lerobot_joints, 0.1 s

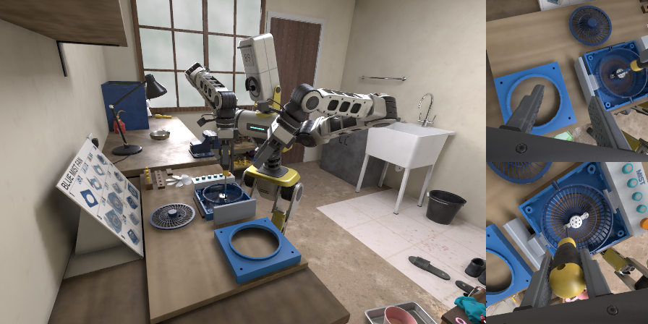R joints 138 3 -118 90 -40 73 114, 379 33 218, 0 0 -100, -74 -67 0, 32. L joints 145 58 -127 101 -48 67 154, 456 219 282, 27 -46 -84, -86 -50 0, 56. Torso joints 369. Base. Camera 990 535 514, -77 -53 -36, -58 82 3
{"right_j1.pos": 137.7, "right_j2.pos": 2.8, "right_j3.pos": -118.4, "right_j4.pos": 90.5, "right_j5.pos": -39.5, "right_j6.pos": 73.0, "right_j7.pos": 114.5, "right_grip.pos": 29, "left_j1.pos": 145.0, "left_j2.pos": 58.4, "left_j3.pos": -127.2, "left_j4.pos": 101.4, "left_j5.pos": -48.5, "left_j6.pos": 67.2, "left_j7.pos": 153.7, "left_grip.pos": 51, "t1.pos": 369.0, "forward.pos": 0.0, "left.pos": 0.0, "turn_left.pos": 0.0}

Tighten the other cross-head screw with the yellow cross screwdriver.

{"right_j1.pos": 132.9, "right_j2.pos": 5.0, "right_j3.pos": -112.7, "right_j4.pos": 90.3, "right_j5.pos": -45.8, "right_j6.pos": 76.7, "right_j7.pos": 90.3, "right_grip.pos": 0, "left_j1.pos": 145.0, "left_j2.pos": 58.4, "left_j3.pos": -127.2, "left_j4.pos": 101.5, "left_j5.pos": -48.5, "left_j6.pos": 67.1, "left_j7.pos": 153.8, "left_grip.pos": 51, "t1.pos": 369.2, "forward.pos": 0.0, "left.pos": 0.0, "turn_left.pos": 0.0}
